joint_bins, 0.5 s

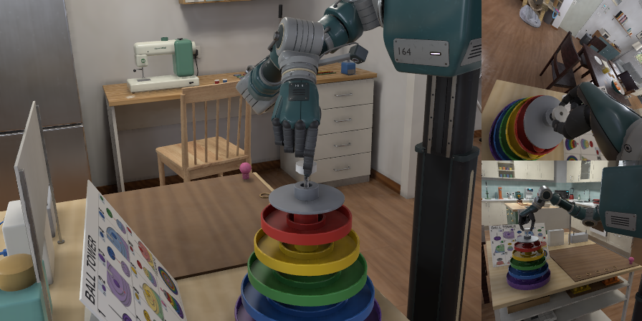R joints 57 16 -52 98 45 -83 21, 563 83 318, -1 0 -100, 77 64 0, 17, tips 15 25 124, 15 68 125, 6 45 63, -10 43 56, -22 42 51. Torso joints 793. Base. Camera 1191 636 616, -62 -71 -33, -74 67 -5

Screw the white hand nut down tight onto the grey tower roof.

125 129 127 128 126 131 127 6 128 128 128 128 128 128 128 128 128 128 128 128 128 128 128 128 128 128 128
